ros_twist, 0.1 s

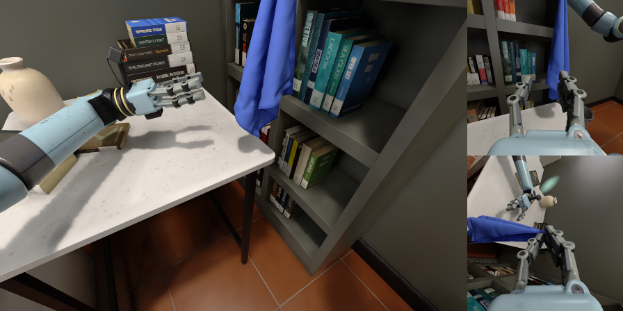R 579 54 1162, -11 89 -45, 15 46 87, 3. L 553 206 921, 37 -91 21, -93 -37 0, 50. Head 15 42. Camera 155 22 1100, 72 19 -67, 26 -97 0

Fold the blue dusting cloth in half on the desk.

right_twist: {linear: {x: 0.030, y: 0.022, z: -0.004}, angular: {x: -0.08, y: -1.12, z: 0.59}}
right_gripper: {position: 0.000}
left_twist: {linear: {x: 0.000, y: 0.000, z: 0.000}, angular: {x: 0.00, y: 0.00, z: 0.00}}
left_gripper: {position: 0.050}
head: {pan: 0.00, tilt: 0.00}
